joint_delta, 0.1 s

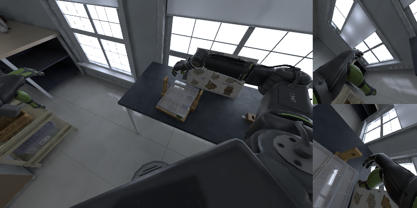R joints 77 64 -84 94 62 -47 0, 575 -364 206, 19 -31 -93, 85 53 0, 48, tips 15 15 124, 24 78 125, 6 78 125, -10 40 66, -21 40 59. L joints 55 84 -52 124 39 -34 53, 521 309 357, 56 -12 -82, -80 17 -57, 96, tips 15 20 118, 21 -114 120, 4 -114 121, -13 -115 117, -28 -112 97. Torso joints 460. Base. Camera 92 -25 660, 56 -20 -81, -34 -94 0

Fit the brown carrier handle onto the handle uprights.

R482566514499556518485501t500500499i499500500m499500500r500500499l500500499 L500499500499500499499500t500500501i500500500m500500500l500499499 B500500500
